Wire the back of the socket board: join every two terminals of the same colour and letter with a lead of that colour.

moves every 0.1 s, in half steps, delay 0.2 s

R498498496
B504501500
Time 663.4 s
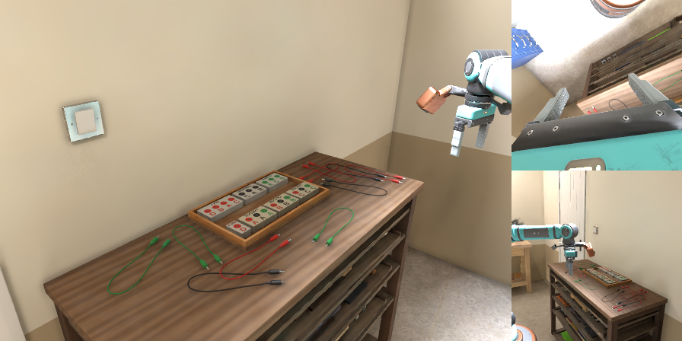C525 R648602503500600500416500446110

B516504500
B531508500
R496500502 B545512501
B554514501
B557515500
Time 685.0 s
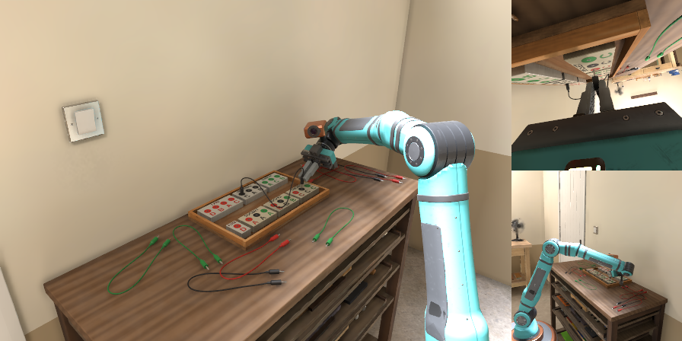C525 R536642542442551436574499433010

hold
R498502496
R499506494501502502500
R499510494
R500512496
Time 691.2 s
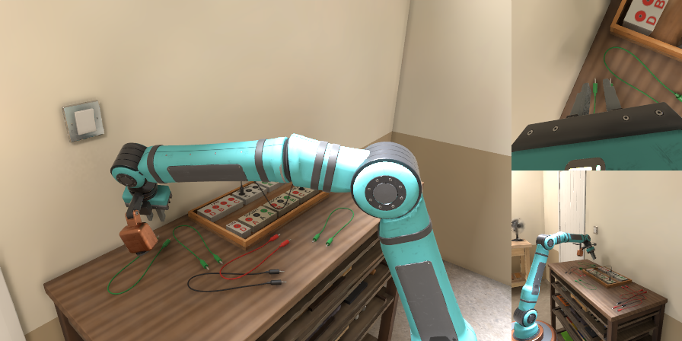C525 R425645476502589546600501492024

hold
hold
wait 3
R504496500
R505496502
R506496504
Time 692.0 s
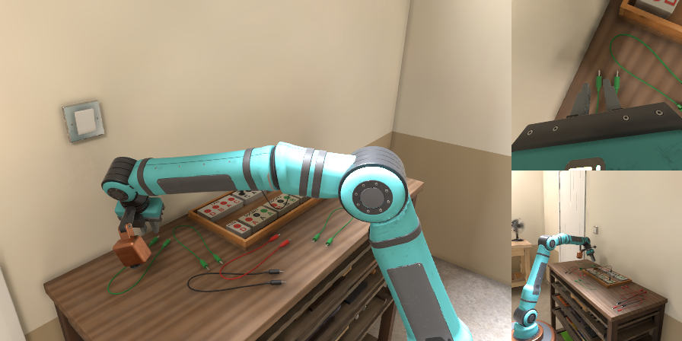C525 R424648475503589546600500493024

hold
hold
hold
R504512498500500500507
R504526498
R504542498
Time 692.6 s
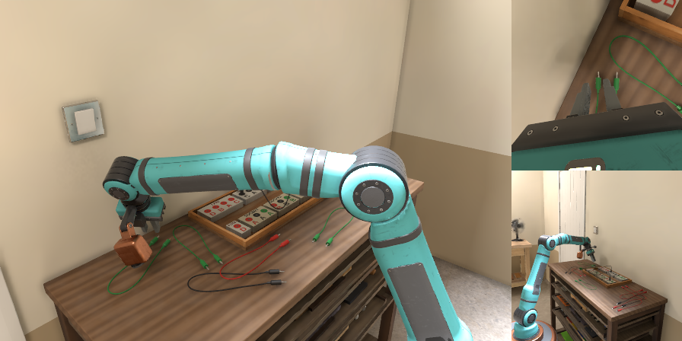C525 R424648475503589546600500493024

R504548498497502499500
R504540498
R504528498
R502514499
hold
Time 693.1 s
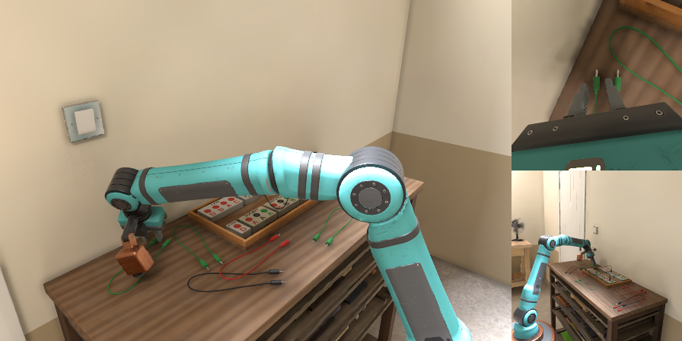C525 R424657475504589545600499492031

hold
hold
hold
R502496499501500502469
hold
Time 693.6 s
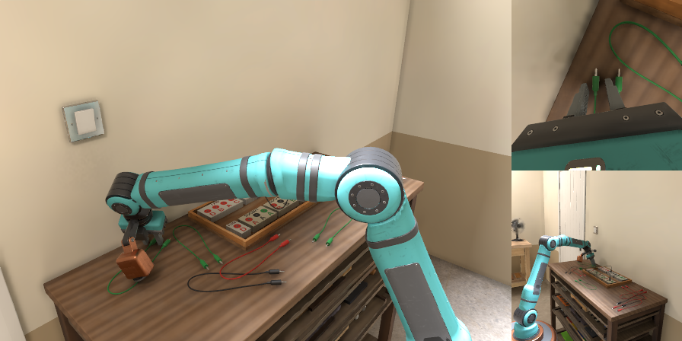C525 R424658475504589545600499492031

hold
hold
R506484499501500502500
R510464502501500506500
R525430507495506518500
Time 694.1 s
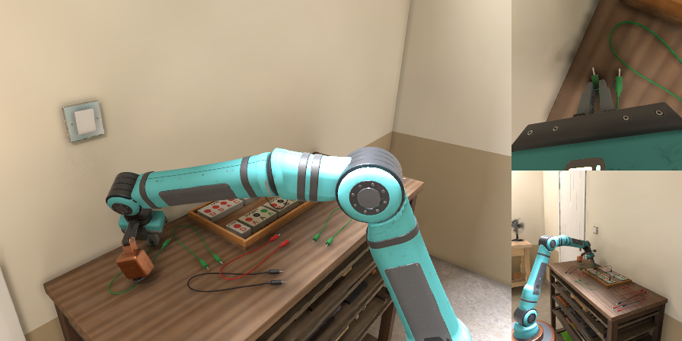C525 R424658475503589545600500492010

R548394514486514532500
R572374521472524547500
R590372526462534558500
R598388529455540563500
R600408530452544565500
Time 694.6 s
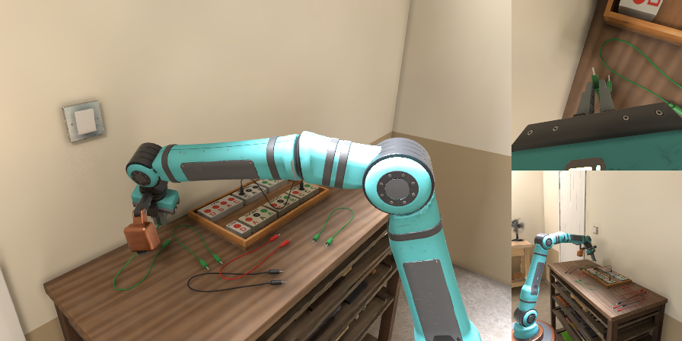C525 R437636479483594531593525475010

R603426531449548564500
R605444531448550562500
R608458532448554560500
R608472532449556557500
R609480531450558555500
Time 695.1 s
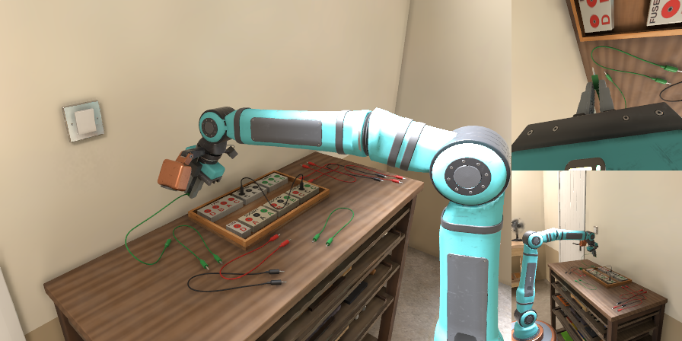C525 R456623485451587510564543436010

R610488533451560552500
R615494533453562551500
R619496533453564551500
R629496535456566550500
R639492538460568548500
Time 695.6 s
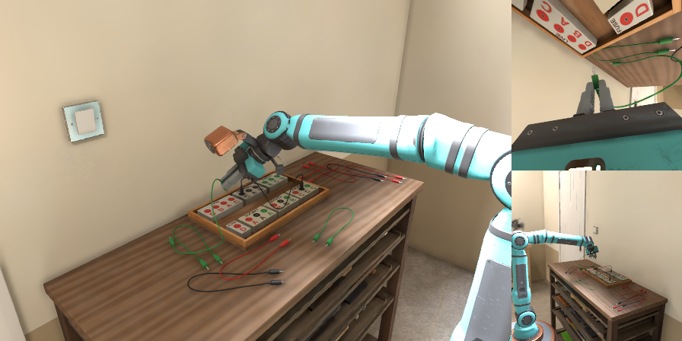C525 R482621493423562511507525403010

R641492539468562542500
R633492536478554534500
R609498529485538522500
R574506520491524510500
R542512512496512502500
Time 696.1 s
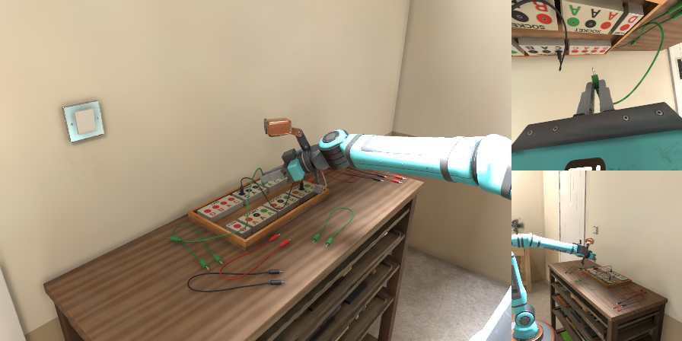C525 R509620501416545532465501406010

hold
hold
hold
R501496497500500500500
hold
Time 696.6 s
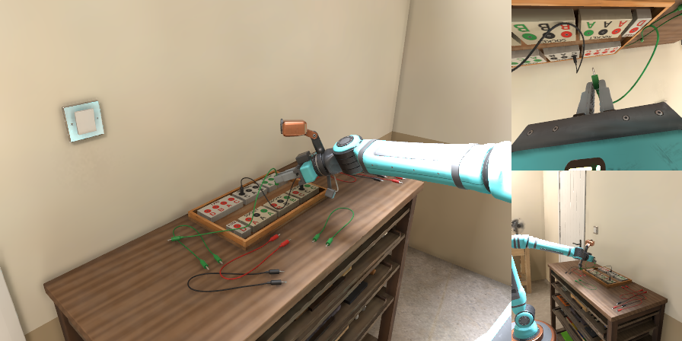C525 R512622502418545534462500408010

hold
hold
hold
hold
hold
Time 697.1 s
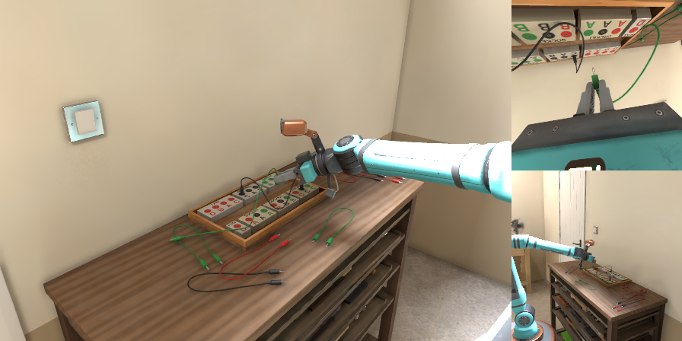C525 R512622502418545534461500408010

hold
hold
hold
hold
hold
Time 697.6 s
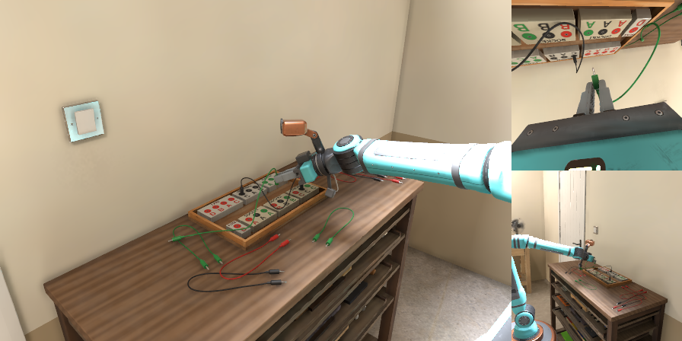C525 R512622502418545534462500408010

hold
hold
hold
hold
R488504503
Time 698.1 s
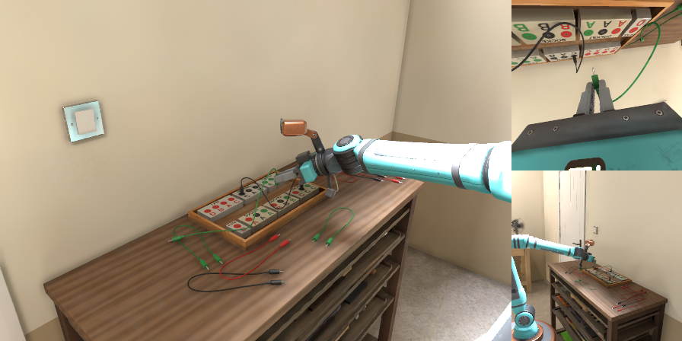C525 R512622502418545534462500408010

R474514509
R454532516
R445550519
R456568515
R475582509
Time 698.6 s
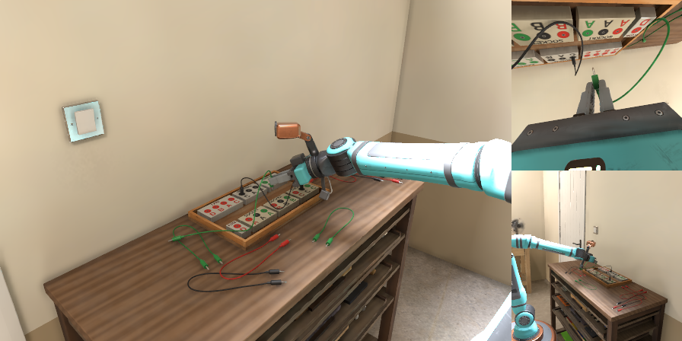C525 R506626504418545534462500408010

R492576501501500502500
R499560498
R501540497
R501526497
R502518499
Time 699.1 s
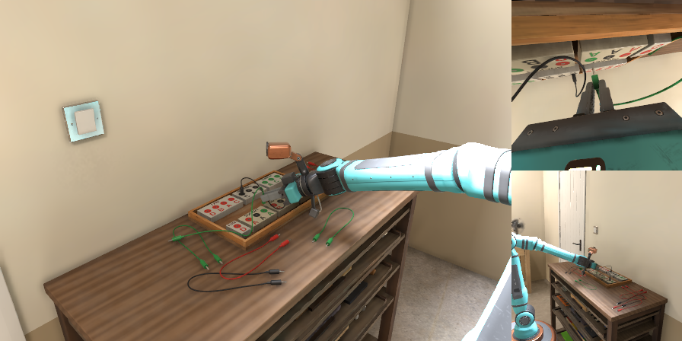C525 R503641506417545535461500408010

R502516499
R502518499
R501522497
R499526498
R499526498
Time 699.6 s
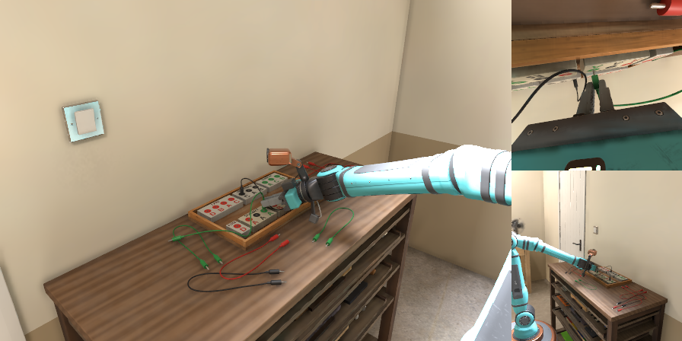C525 R503645506417544535461500408010

R499528498
hold
R499512498
R499506498
R499502498
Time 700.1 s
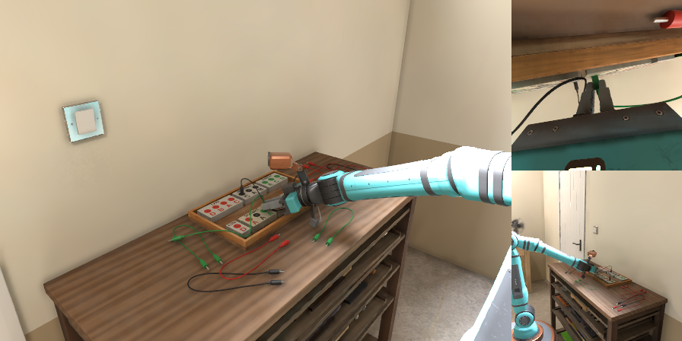C525 R503646506417543535461500408010

R499500498
hold
hold
hold
R501498497500500500500
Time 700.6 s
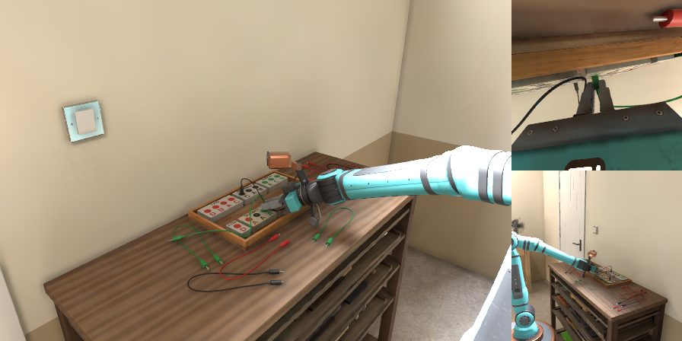C525 R503646506417544535461500408010

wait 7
R501498497500500500510
R501498497500500500506
hold
hold
R504494498
R517482493501502502500
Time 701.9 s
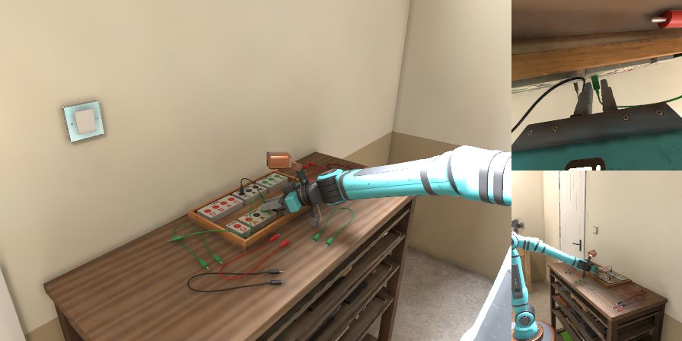C525 R503646505417544535461500408016

R530462485496506506500
R547430473484512513500
R544406466469516520500
R506404465450514522500
R460418469436510519500
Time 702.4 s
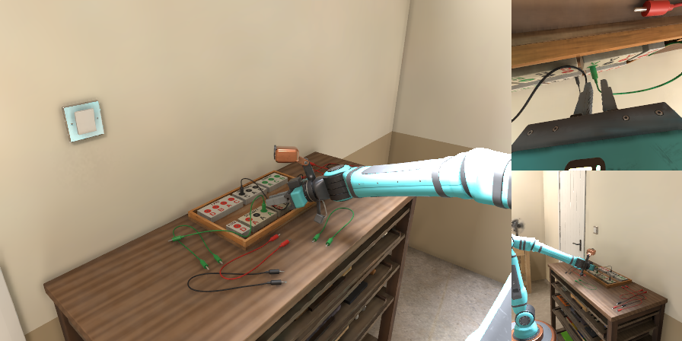C525 R510635501416541536456487411016

R427440477428508514500
R418454481423510509500
R420466481421512504500
R422472477421516499500
R425482478421520493500
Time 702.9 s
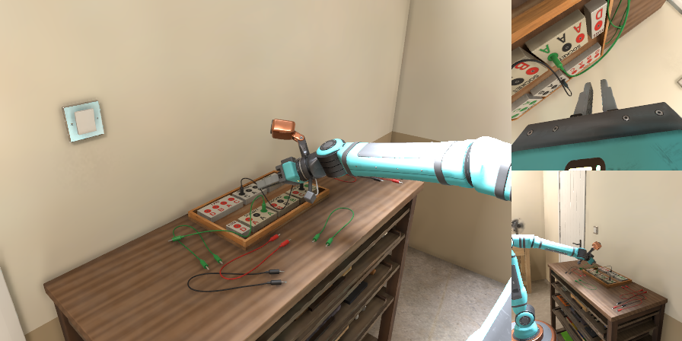C525 R497624497415548520453445431016

R427484477423524488500
R428490479426528484500
R428492479428532479500
R429494478429536477500
R429496477432540473500
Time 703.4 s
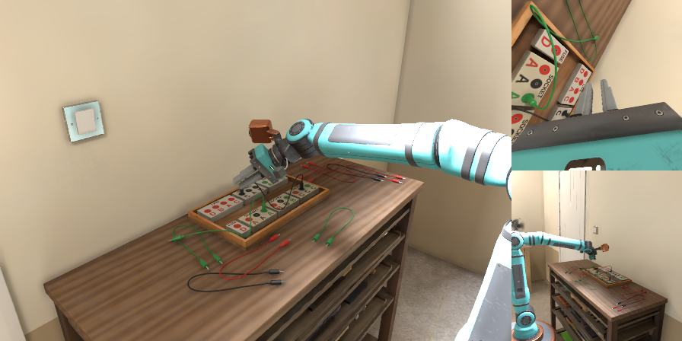C525 R479622492423564502437424485016

R431498476437544471500
R429500477441548469500
R429504477445552465500
R427510477449556463500
R426516475455562461500
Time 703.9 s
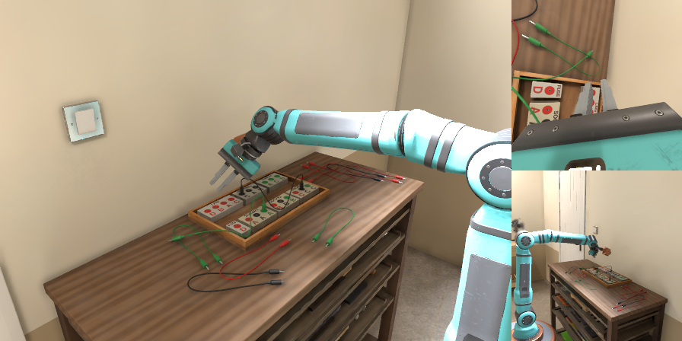C525 R465622488437577494426442535016

R425524474459566461500
R422534471464570461500
R419546470469572459500
R418564468473572459500
R418578466480570459500
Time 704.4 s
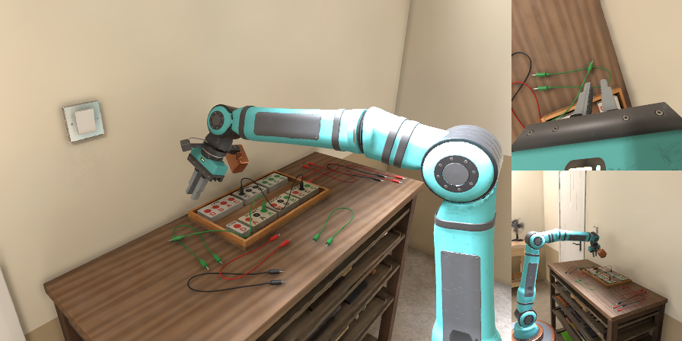C525 R447629482461592495448483583016

R427588468487556464500
R442586473490538472500
R464570483494520481500
R483548492495508489500
hold
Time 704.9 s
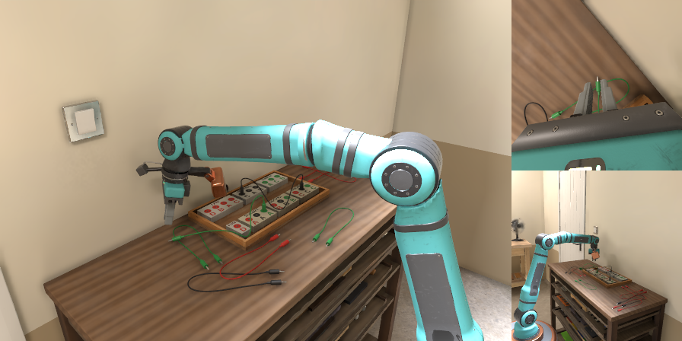C525 R434647477482598496476499597016

R502508499
hold
hold
hold
R502492499501500502508
R506470498502502506500
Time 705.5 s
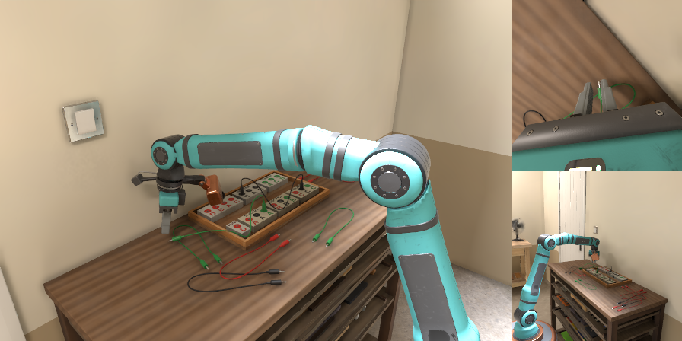C525 R433649476483598495476500597016

R513450499502504510500
R537452506500508515500
R556476513496514517500
R552506514496512511500
R532524508
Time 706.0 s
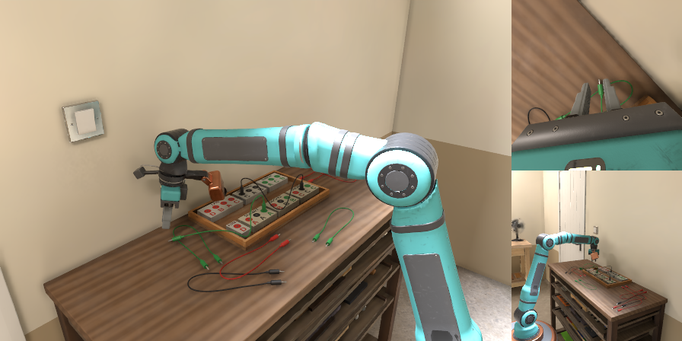C525 R438643477476597497480498598024

R511524504497502499500
R503516501
hold
hold
hold
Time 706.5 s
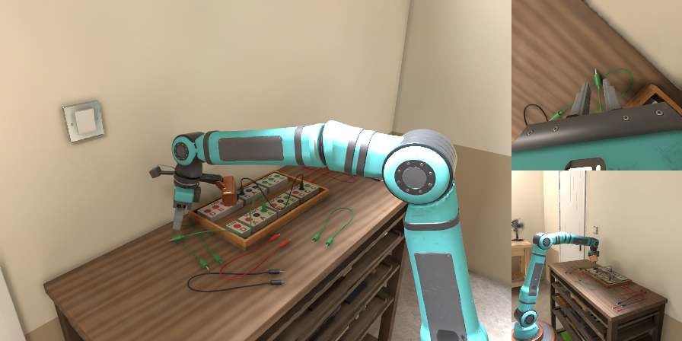C525 R441647478474596495483500599024

R502510499
R504526498500502504500
R504542498
R506546498499502507500
R504538498
R504528500500500504500
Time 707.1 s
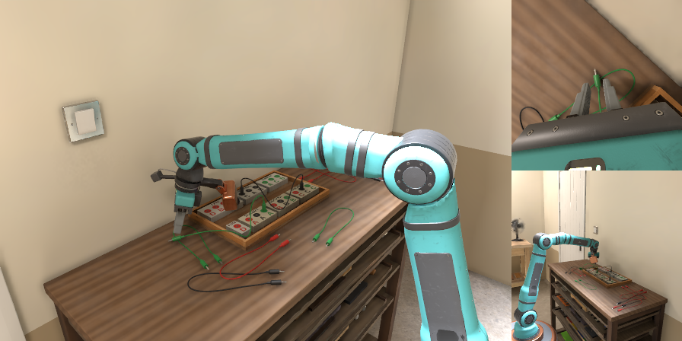C525 R441652478472596495484500599024

hold
R502504499
R502500499
R502498499
hold
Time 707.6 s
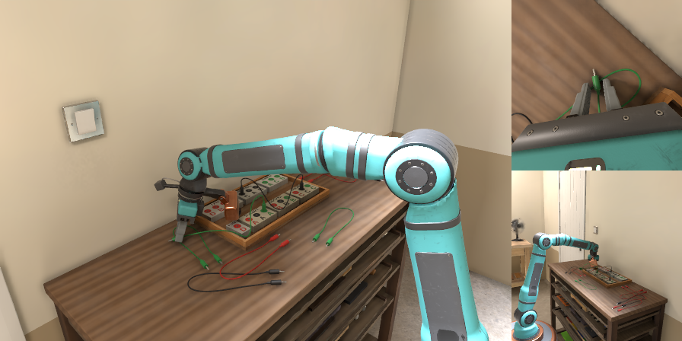C525 R441657478470595495484500599024

hold
R502496499501500502476
hold
hold
hold
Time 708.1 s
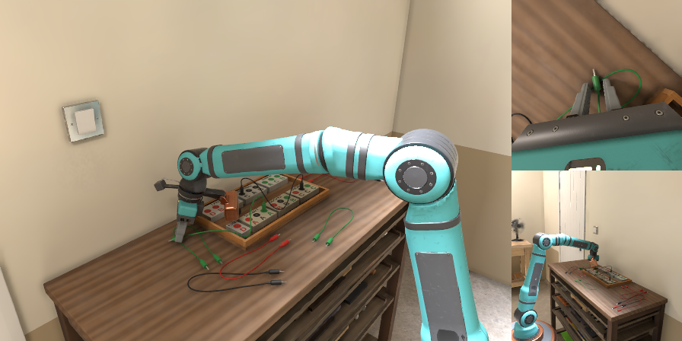C525 R441657478470595495484500599012

R505484502501500502500
R509464505504500505500
R521428519515494504500
R540392542532486503500
R560372563549474498500
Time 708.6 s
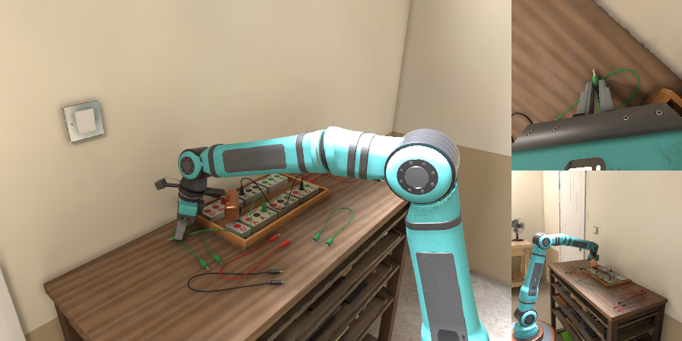C525 R442654479468595496484498599010

R573372577563464490500
R578388584572456480500
R580408588576454469500
R580426589574454459500
R582442589571456452500
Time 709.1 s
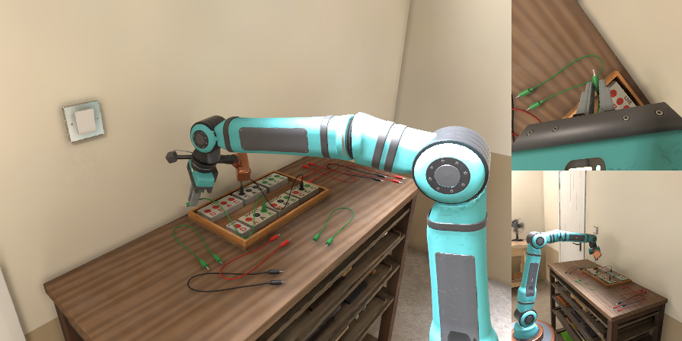C525 R456628495472591530457460581010

R585458590566458445500
R586474593562462438500
R591484598558464433500
R595492603556468428500
R604494609548472425500
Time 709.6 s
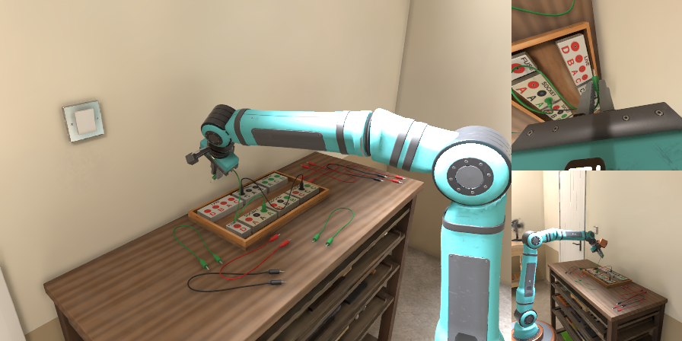C525 R473620514491576565420456540010

R613496619543478424500
R613498619533488435500
R606500609523496453500
R585504585513504470500
R559512555506506484500
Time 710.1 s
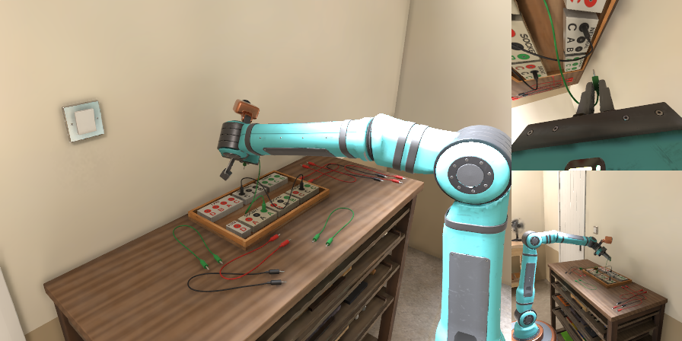C525 R495620538512553584402493519010

R532516529
R515512513500502496500
hold
hold
hold
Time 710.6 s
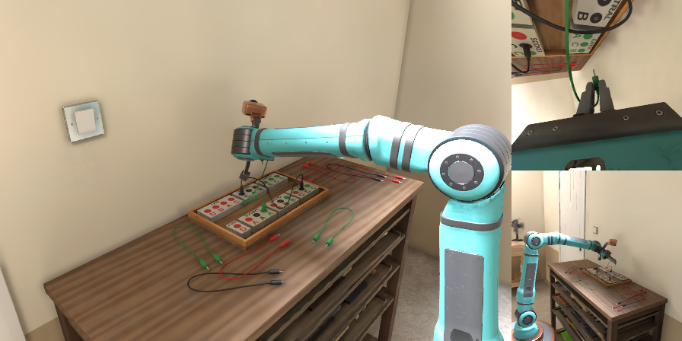C525 R503622546518550585402500522010

hold
hold
R501498497
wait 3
R505504511
R509512526
R514532546
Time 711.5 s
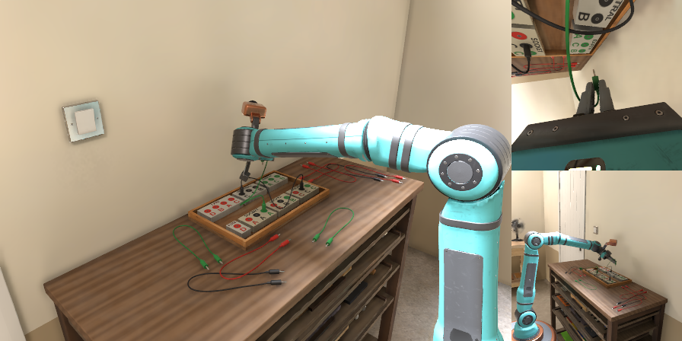C525 R503622546519550584402500522010

R516548556
R513570545
R509580526
R506574508
R503558501
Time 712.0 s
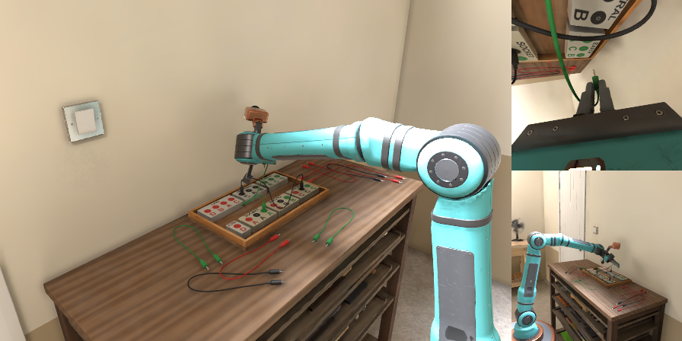C525 R505633555519550584402500522010

R501538497
R501526497
R502518499
R502516499
R502518499
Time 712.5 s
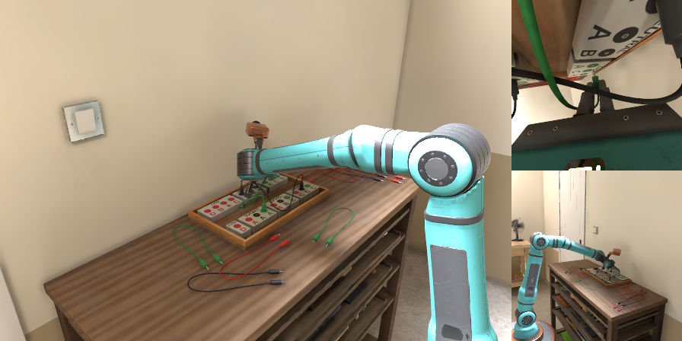C525 R505643556519550585402500522010

R502522499
R502524499
R502524499
R502524499497502499500
hold
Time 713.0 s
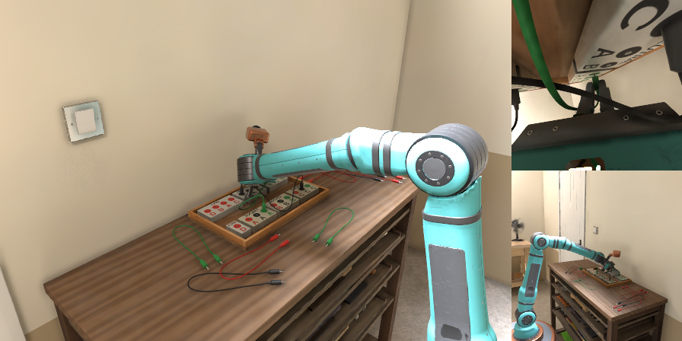C525 R505646556518549585402499521010

R502510499
R503504501
R503500501
R503498501
hold
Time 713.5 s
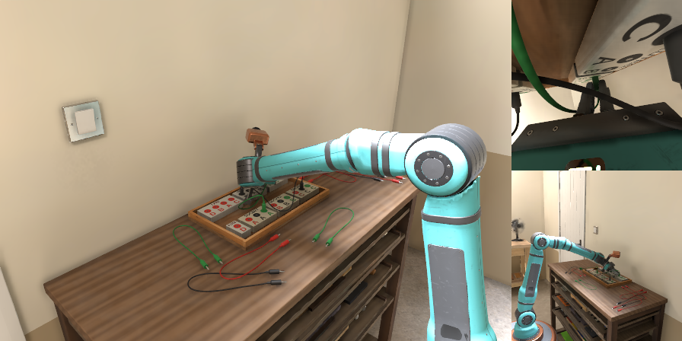C525 R505647556519549585402500522010

hold
R502498499500500500514
hold
hold
hold
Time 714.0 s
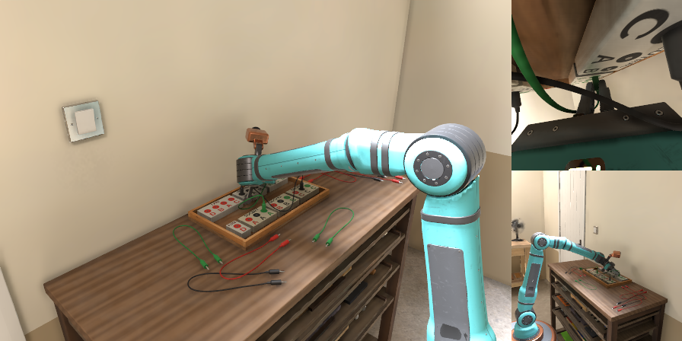C525 R505647556519550584403500522024

R503494497
R500482485501498502500
R495464469504496505500
R492430442506492508500
R493402418508494514500
R511382401507506521500
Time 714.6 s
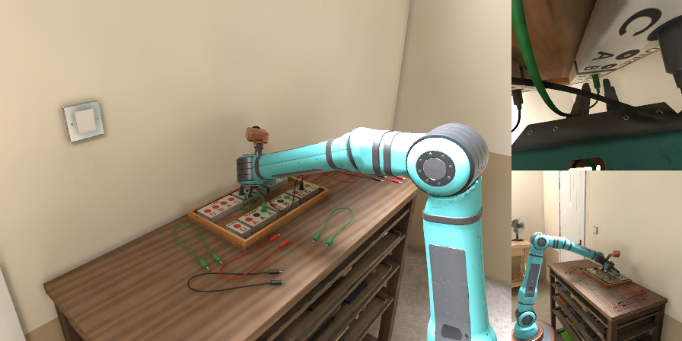C525 R504644553517550585402498521024

R529384391502524530500
R539408378490544537500
R537438360478558540500
R530472343468568536500
R523500333461568526500
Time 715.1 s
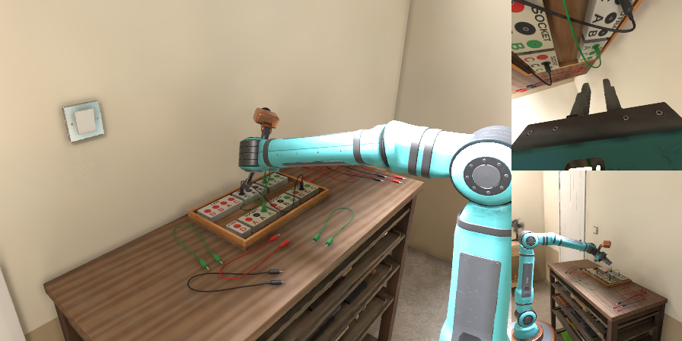C525 R508622531519552583408480534024

R514530332462558512500
R505556336463542501500
R499580352471518489500
R494596372479500481500
R495600398484490479500
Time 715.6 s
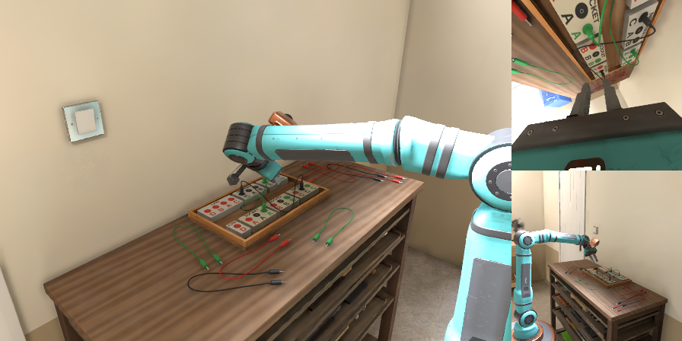C525 R511626497539573556433481572024

R495594424487488480500
R497574453491492484500
R500552476493496490500
R502528490
hold
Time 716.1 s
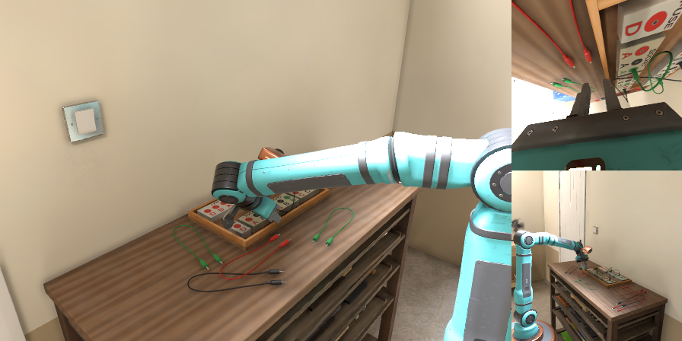C525 R510646479547572551427498569024

hold
hold
hold
R502512499503500497500
R500526500508500492500
R500542500510500487500
